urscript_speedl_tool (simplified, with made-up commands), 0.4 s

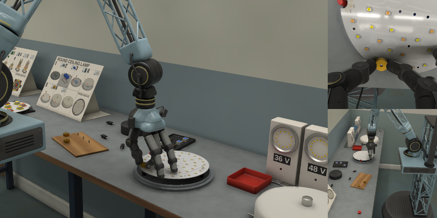R -48 510 1216, 0 100 0, 75 0 -66, 17, tips 0 -23 176, 30 95 176, 0 17 177, -30 95 176. Camera 570, 1 27 96, 100 -2 0

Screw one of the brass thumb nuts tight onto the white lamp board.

speedl(in_tool([-0.004, -0.002, 0.001, 0.01, 0.01, 1.83]), a=5)
rq_move(252)
set_thumb([0.000, 0.000, 0.000])
set_index([0.000, 0.000, 0.000])
set_middle([0.000, 0.000, 0.000])
set_ring([0.000, 0.000, 0.000])
